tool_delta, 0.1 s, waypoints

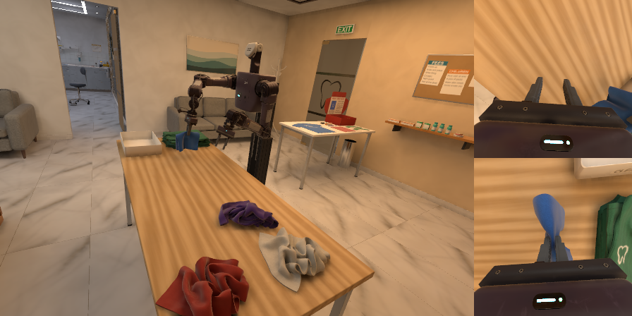R -294 450 1529, -15 98 -9, -50 0 87, 9. L -58 461 1360, -30 94 -17, -94 -27 19, 40. Base. Camera 1423, 4 36 93, 99 -11 0

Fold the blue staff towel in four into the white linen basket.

R499500499500500498496 L499500499500501499500 B604498500
